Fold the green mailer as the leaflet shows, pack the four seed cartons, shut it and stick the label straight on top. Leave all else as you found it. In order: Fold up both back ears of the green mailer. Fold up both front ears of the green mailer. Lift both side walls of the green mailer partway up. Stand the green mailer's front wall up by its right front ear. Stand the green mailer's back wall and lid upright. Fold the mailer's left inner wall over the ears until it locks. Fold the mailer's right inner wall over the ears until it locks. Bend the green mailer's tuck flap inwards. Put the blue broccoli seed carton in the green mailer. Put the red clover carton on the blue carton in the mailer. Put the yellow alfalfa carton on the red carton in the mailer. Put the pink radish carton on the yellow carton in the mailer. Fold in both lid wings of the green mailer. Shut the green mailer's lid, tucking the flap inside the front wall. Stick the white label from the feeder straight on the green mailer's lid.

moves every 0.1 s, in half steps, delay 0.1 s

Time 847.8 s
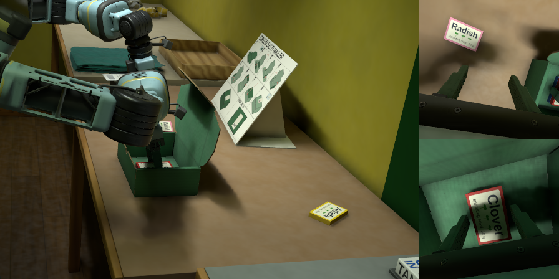C521 R485658605524597507529500404071e473598525 L471635668524597507530499405071e394583708

R500444498e507464496 L487502513500532500505
R503412497e508452492 L478502522500546500500
R503400486500498502503e509450481 L473502526502558499500
R513422447500492502500e510460441 L470504530502564499500
R523458405500486500503e508476399 L468504531500566500505
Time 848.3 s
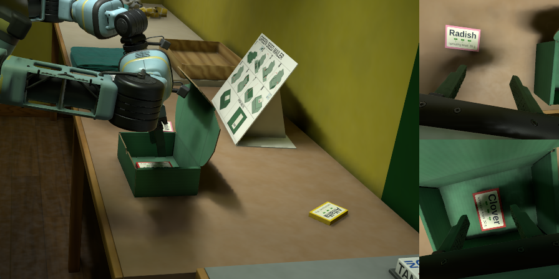C521 R485639603524597508531500405074e475586519 L466636673525597498492500400076e383583713

R529484381500484500500e499488376 L468504529500568500500
R529494377500484500504e488494372 L468502529502568500503
R531496380500482500500e477494373 L468504531502568500500
R537496381500482502503 L465506533502568500503
R553496389500484502500 L465504533502568499500
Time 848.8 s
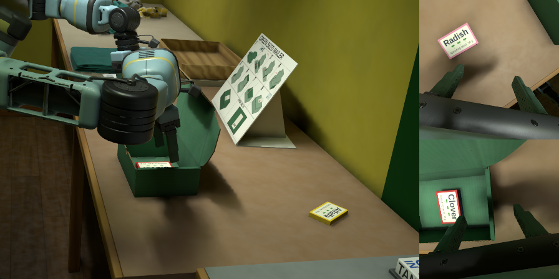C521 R493635571523597512545500411084e471584485 L457637681519597483434500425087e372583715

R573500402498484500503 L465506533502568500503
R596500426498482500500 L465510535502568500500
R612500453498482500503 L465514533500568500500e483498502
R621502484500482498500 L468526531500564500500e489498502
R619508510500482498500 L472540530502556500500
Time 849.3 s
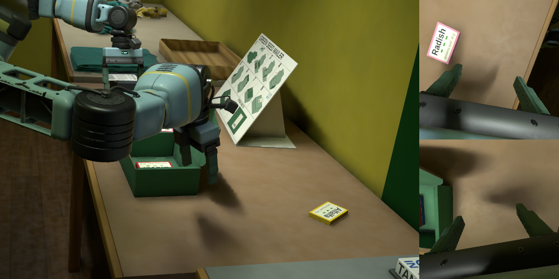C521 R517634551520597515559500419090e468584478 L447639690506597475402501478090e367583716

R599528532498484500500e530510581 L483554519502534500500
R573548546499488498500e525514582 L494554507500514500503
R539564536 L500536500
R511564515500498498503 L500514500
R500538502
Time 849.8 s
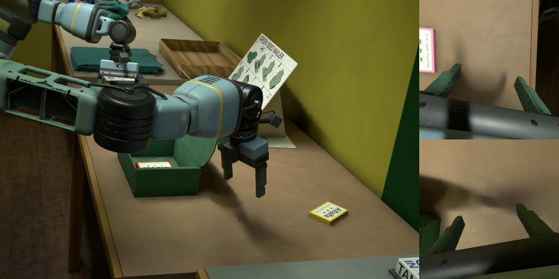C521 R537645558518597517567500426091e473590493 L444651693500597475400500500093e368586716

R498514501
hold
hold
hold
hold
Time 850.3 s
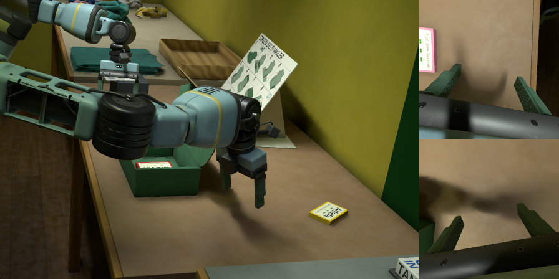C521 R536648558519597517568500426093e473591493 L444651693501597475400500499093e368586716

R500500500 B503498501
B512494504
B524487509
B536481514
L507502498 B545476517
B551473519
